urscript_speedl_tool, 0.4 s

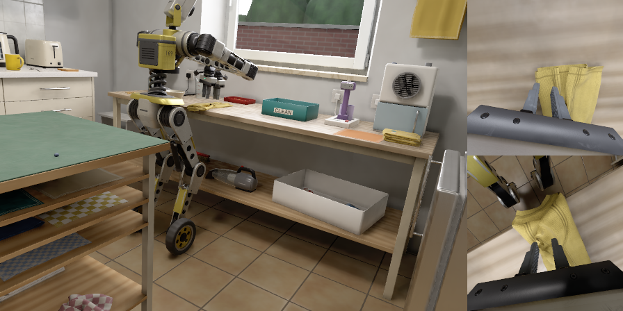R -150 262 2162, -9 99 5, -67 -10 73, 26. L -94 294 2387, 0 100 0, 61 0 -79, 23. Base. Camera 1121, 2 28 96, 100 -8 0

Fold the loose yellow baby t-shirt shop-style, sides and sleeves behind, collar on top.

speedl(in_tool([0.020, 0.044, 0.004, 0.10, -0.05, 0.65]), a=5) # right
rq_move(195) # right
speedl(in_tool([-0.034, 0.002, -0.015, -0.01, -0.01, 0.71]), a=5) # left
rq_move(195) # left
set_base([0.000, 0.000, 0.000])
